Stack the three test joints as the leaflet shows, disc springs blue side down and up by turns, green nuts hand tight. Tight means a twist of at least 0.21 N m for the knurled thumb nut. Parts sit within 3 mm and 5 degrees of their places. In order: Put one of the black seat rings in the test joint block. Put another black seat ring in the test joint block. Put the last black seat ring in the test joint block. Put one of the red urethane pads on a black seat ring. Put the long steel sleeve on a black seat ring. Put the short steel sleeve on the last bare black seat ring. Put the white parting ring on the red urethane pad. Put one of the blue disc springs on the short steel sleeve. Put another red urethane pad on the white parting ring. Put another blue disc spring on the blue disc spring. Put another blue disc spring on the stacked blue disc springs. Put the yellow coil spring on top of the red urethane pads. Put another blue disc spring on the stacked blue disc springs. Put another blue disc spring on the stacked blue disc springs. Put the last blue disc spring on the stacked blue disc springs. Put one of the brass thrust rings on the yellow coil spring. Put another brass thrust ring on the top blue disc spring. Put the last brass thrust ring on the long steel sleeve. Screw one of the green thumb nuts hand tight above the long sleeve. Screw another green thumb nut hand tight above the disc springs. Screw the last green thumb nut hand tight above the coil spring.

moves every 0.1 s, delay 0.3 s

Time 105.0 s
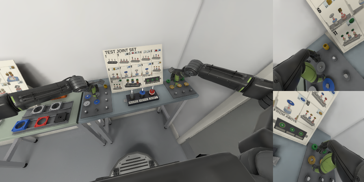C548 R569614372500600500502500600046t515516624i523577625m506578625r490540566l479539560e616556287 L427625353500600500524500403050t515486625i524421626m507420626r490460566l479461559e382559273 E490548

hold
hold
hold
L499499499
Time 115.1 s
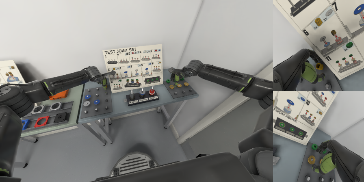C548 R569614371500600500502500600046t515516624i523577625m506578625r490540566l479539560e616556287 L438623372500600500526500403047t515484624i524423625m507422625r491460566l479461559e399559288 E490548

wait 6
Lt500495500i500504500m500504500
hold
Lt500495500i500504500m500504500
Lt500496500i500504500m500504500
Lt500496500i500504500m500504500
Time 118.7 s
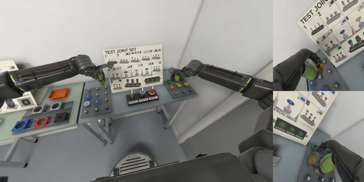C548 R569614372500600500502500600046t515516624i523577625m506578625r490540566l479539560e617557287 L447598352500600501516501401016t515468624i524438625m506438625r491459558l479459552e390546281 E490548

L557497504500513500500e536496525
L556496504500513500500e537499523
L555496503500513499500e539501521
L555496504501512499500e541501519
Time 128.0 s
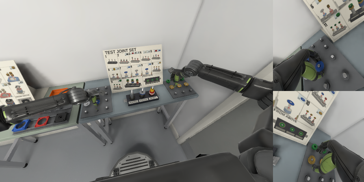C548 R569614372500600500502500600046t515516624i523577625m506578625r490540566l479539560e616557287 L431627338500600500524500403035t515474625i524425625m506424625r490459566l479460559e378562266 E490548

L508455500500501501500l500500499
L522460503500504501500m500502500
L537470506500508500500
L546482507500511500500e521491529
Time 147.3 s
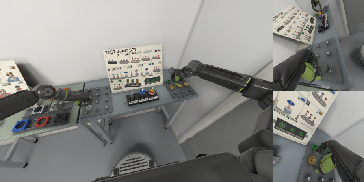C548 R569614372500600500502500600046t515516624i523577625m506578625r490540566l479539560e617557287 L419624329500600500422500438000t517463603i519442604m506456572r491460563l479461557e369557249 E490548

hold
hold
L501508499
L502518499
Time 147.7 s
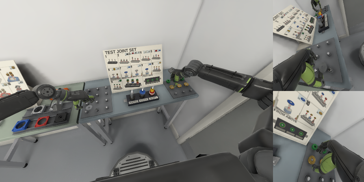C548 R569614372500600500502500600046t515516624i523577625m506578625r490540566l479539560e617557287 L419624329500600500422500437031t516484607i516421607m506456574r491460566l479461559e369557249 E490548

L501519498
L500514498
L500507499
hold
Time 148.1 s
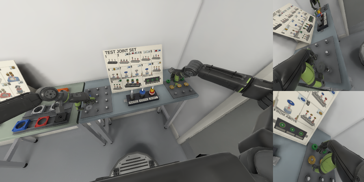C548 R569614372500600500502500600046t515516624i523577625m506578625r490540566l479539560e617557287 L420630328500600500422500438031t516485607i516421607m506456574r490460566l479461559e370560250 E490548

hold
hold
L500500499
L500501499i499500500
hold
Li499500501
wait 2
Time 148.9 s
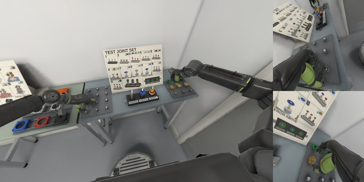C548 R569614372500600500502500600046t515516624i523577625m506578625r490540566l479539560e616557287 L419632328500600500422500438030t516485607i516422608m506456574r491460566l479461559e370561251 E490548

Lt500495500i500504500
L500500499
Li501505500
L500500499t501496500i501505500
L500500499i501505500
Li501505500
L500500499t500502499i500501499
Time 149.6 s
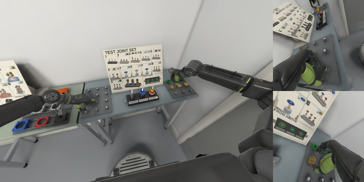C548 R569614372500600500502500600046t515516624i523577625m506578625r490540566l479539560e616557287 L420632328500600500422500437024t516480607i516427608m506456574r490460566l479461559e370560250 E490548

Lt500499499i500503499m500500498r500500498l500500499
L500501499t500498499m500500497r500500497l501500497
Lt500496499i500504499m500500497
Lt500496499m500500497r500500497
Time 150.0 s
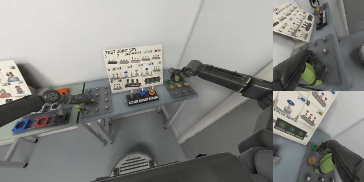C548 R569614372500600500502500600046t515516624i523577625m506578625r490540566l479539560e616557287 L420632328500600500422500438022t516480607i517430607m506456574r490460566l479461559e370561251 E490548

Lm500500497r500500497l500500498
Lm500500497l500500498
Lm500500497r499500497l500500498
Lm500500497l500499498
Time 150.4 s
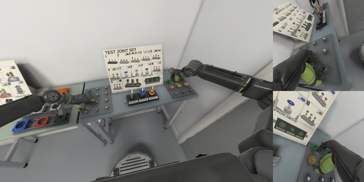C548 R569614372500600500502500600046t515516624i523577625m506578625r490540566l479539560e616557287 L420632328500600500422500437020t516478606i517430607m506456570r491460562l479461556e370561251 E490548

L500497499
L500494499m500499498r500499499l500499498
L500487500
L500478499
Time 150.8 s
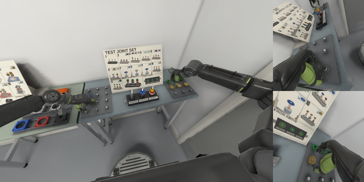C548 R569614372500600500502500600046t515516624i523577625m506578625r490540566l479539560e616557287 L420632328500600500422500437020t517478606i517430607m506456566r490460559l479460554e370560251 E490548

L500467499t500498499i501505499m500500499r500499499
L501456499
L508451502
L522455505500498500500e503483512
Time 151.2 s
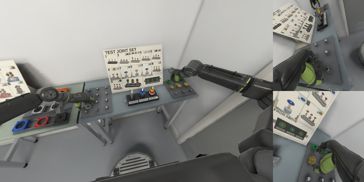C548 R569614372500600500502500600046t515516624i523577625m506578625r490540566l479539560e617557287 L420625328500600500422500438020t517477606i517430607m506455565r490459558l478459552e369558249 E490548

L536467509499496500500
L547481511499493500500
L554490513500490500500
L555492513500489500500
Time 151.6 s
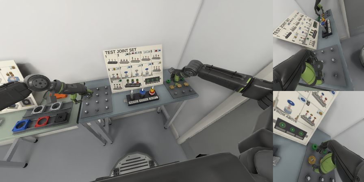C548 R569614372500600500502500600046t515516624i523577625m506578625r490540566l479539560e617557287 L426606330500600500423500436020t517477606i517430608m506455564r490458558l478459552e370551253 E490548

L555493512500489500500e525490540
L555493512501489500500e529489540
L555493513501490500500e535491541
L554494513500489499500e540493540
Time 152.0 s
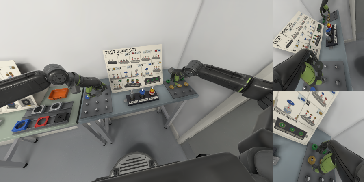C548 R569614372500600500502500600046t515516624i523577625m506578625r490540566l479539560e616557287 L449602336500600499433499426020t517477606i517430608m506455564r490458558l478459552e379548269 E490548

L554493513500489499500e543492537
L554494513500489500500
L554493513501489500500
L554493513501490499500
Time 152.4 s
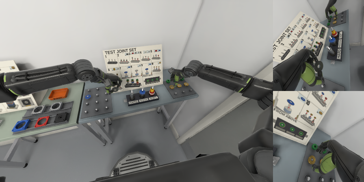C548 R569614372500600500502500600046t515516624i523577625m506578625r490540566l479539560e616557287 L473600342500600499446499416020t517477606i517430608m506455564r490458558l478459552e396544286 E490548

L551498512500491499500
L546505511500493500500e549500517
L533513507e536506511
L516519503e519513506
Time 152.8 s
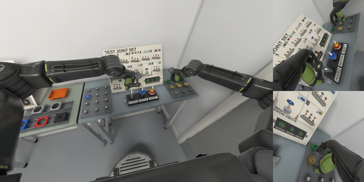C548 R569614371500600500502500600046t515516624i523577625m506578625r490540566l479539560e616557287 L496597348500600499459499409020t517477606i517430608m506455564r490458558l478459552e418543297 E490548

L503520500e505514502
L499513499e503506501
L499506498e503503501
L500500499
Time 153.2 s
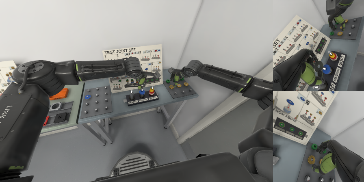C548 R568615371500600500502500600046t515516624i523577625m506578625r490540566l479539560e616557287 L508604351499600499464499407020t517477606i517430608m506455564r490458558l478459552e427547300 E490548

hold
hold
hold
hold
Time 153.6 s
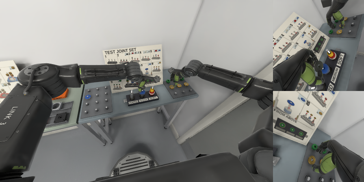C548 R568614371500600500502500600046t515516624i523577625m506578625r490540566l479539560e616557287 L508607351500600499463499407020t517477606i517430608m506455564r490458558l478459552e428547301 E490548

hold
L498498499
hold
hold
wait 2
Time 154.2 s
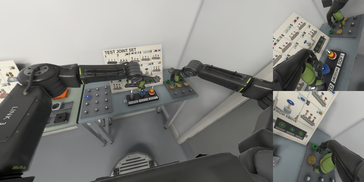C548 R568614371500600500502500600046t515516624i523577625m506578625r490540566l479539560e616557287 L508607351500600499463499407020t517477606i517430608m506455564r490458558l478459552e428547301 E490548

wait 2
L500499498
hold
L500501498
L499504498
L499508498
L499509499
L499510499
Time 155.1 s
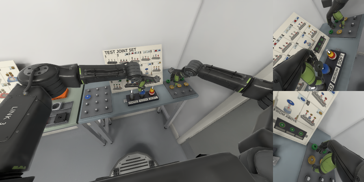C548 R568614371500600500502500600046t515516624i523577625m506578625r490540566l479539560e616557287 L508607351500600499463499407020t517477606i517430608m506455564r490458558l478459552e428548301 E490548

L500510499
hold
L499500499
hold
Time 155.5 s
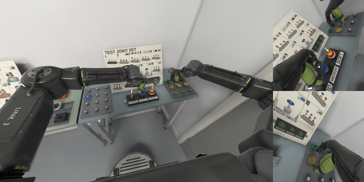C548 R568614371500600500502500600046t515516624i523577625m506578625r490540566l479539560e616557287 L508612351499600499463499407020t517477606i517430608m506455564r490458558l478459552e428551301 E490548

L499499499
Lt500499500i501504498r500499500
Li500501500r500499500
L499500499t500501500i500499500r500501500
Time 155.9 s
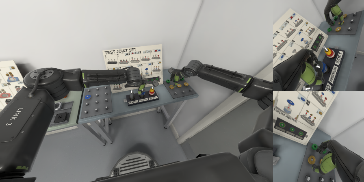C548 R568614371500600500502500600046t515516624i523577625m506578625r490540566l479539560e616557287 L508613351500600499463499407020t517477606i517430608m506455564r490458558l478459552e428551301 E490548

L499499499t499503500i499496500r500501500
L499496499t498506501i499494500
L499483499t499507501i499492501m500501504r500500503l500500503
L498470499t500505501i499494501m500501507r500500504l500501503
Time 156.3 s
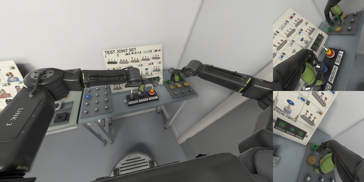C548 R568614371500600500502500600046t515516624i523577625m506578625r490540566l479539560e616557287 L508613351500600499463499407021t516478607i517429608m506455564r490459558l478459552e428551301 E490548

L489463498m500501507r500501503e491479497
L477465498500499500500m500500506r500500502l501502503e482479494
L461479498500495500500r500500502l501501503e470487490
L449495498500491500500r500500502e463497487
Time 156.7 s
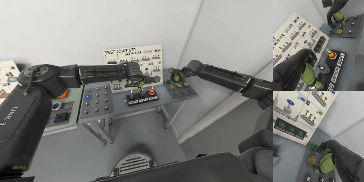C548 R568614371500600500502500600046t515516624i523577625m506578625r490540566l479539560e616557287 L506603351500600500463499407031t516485608i516421609m506457570r490459561l478460555e426546300 E490548

L444501498500488500500r500500502l500500502e461499484
L443502498500486500500r500500502e464501483
L443501498500486500500r500500502e465501481
L444500497500486500500l500500501e467498479
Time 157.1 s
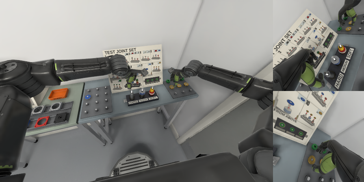C548 R568614371500600500502500600046t515516624i523577625m506578625r490540566l479539560e616557287 L487598351500600500475500403032t516485608i516421609m506457574r490459563l479461558e411542294 E490548

L444499497500486500500r500500501
L444498498500486500500
L443497499500486500500
L443497498499486500500e476498476
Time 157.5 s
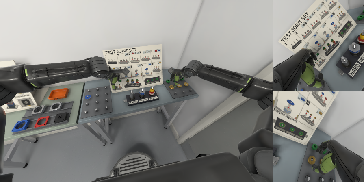C548 R569614371500600500502500600046t515516624i523577625m506578625r490540566l479539560e616557287 L463598350500600500496500400032t516485608i516421609m506457574r490459565l478461559e395542285 E490548

L444497498500486500500
L444497498500486501500
L444498498500487501500
L445500498500489500500e484502478
